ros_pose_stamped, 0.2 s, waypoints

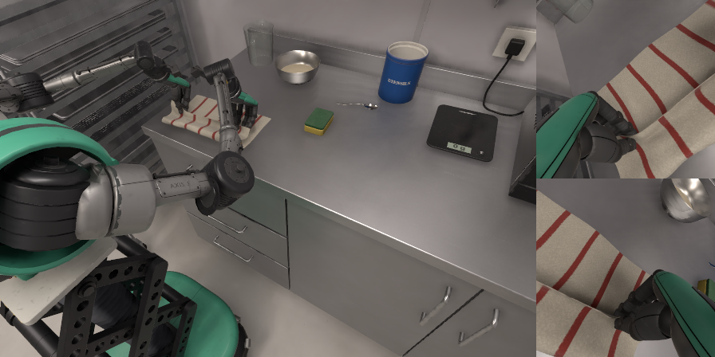R 567 -67 276, -25 0 -97, 97 -1 -25, 0, tips 15 39 126, 22 50 125, 4 51 127, -13 47 122, -27 49 109. L 543 158 277, -25 0 -97, -97 0 25, 0, tips 15 -40 125, 23 -52 126, 4 -52 126, -12 -47 121, -27 -49 109. Base. Camera -8 -597 885, 53 40 -75, 54 -84 -7
right_pose: {position: {x: 0.5668, y: -0.0674, z: 0.2758}, orientation: {x: -0.704, y: -0.699, z: 0.090, w: 0.090}}
right_gripper: {position: 0.0000}
right_thumb: {thumb_x: 0.0147, thumb_y: 0.0389, thumb_z: 0.1257}
right_index: {index_x: 0.0219, index_y: 0.0496, index_z: 0.1254}
right_middle: {middle_x: 0.0040, middle_y: 0.0505, middle_z: 0.1265}
right_ring: {ring_x: -0.0127, ring_y: 0.0471, ring_z: 0.1218}
right_little: {little_x: -0.0272, little_y: 0.0490, little_z: 0.1094}
left_pose: {position: {x: 0.5433, y: 0.1576, z: 0.2774}, orientation: {x: 0.700, y: -0.703, z: -0.087, w: 0.089}}
left_gripper: {position: 0.0000}
left_thumb: {thumb_x: 0.0147, thumb_y: -0.0402, thumb_z: 0.1250}
left_index: {index_x: 0.0228, index_y: -0.0518, index_z: 0.1262}
left_middle: {middle_x: 0.0041, middle_y: -0.0518, middle_z: 0.1261}
left_ring: {ring_x: -0.0125, ring_y: -0.0471, ring_z: 0.1215}
left_little: {little_x: -0.0273, little_y: -0.0491, little_z: 0.1094}
base: {forward: 0.0000, left: 0.0000, turn_left: 0.000}

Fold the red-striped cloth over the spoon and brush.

right_pose: {position: {x: 0.5666, y: -0.0681, z: 0.2748}, orientation: {x: -0.705, y: -0.698, z: 0.089, w: 0.088}}
right_thumb: {thumb_x: 0.0169, thumb_y: 0.0580, thumb_z: 0.1190}
right_index: {index_x: 0.0202, index_y: 0.0395, index_z: 0.1220}
right_middle: {middle_x: 0.0046, middle_y: 0.0451, middle_z: 0.1241}
right_little: {little_x: -0.0279, little_y: 0.0502, little_z: 0.1093}
left_pose: {position: {x: 0.5431, y: 0.1580, z: 0.2773}, orientation: {x: 0.701, y: -0.703, z: -0.086, w: 0.087}}
left_gripper: {position: 0.0003}
left_thumb: {thumb_x: 0.0169, thumb_y: -0.0575, thumb_z: 0.1187}
left_index: {index_x: 0.0203, index_y: -0.0399, index_z: 0.1214}
left_middle: {middle_x: 0.0044, middle_y: -0.0470, middle_z: 0.1238}
left_ring: {ring_x: -0.0121, ring_y: -0.0473, ring_z: 0.1220}
left_little: {little_x: -0.0279, little_y: -0.0493, little_z: 0.1093}
base: {forward: 0.0005, left: 0.0005, turn_left: -0.001}
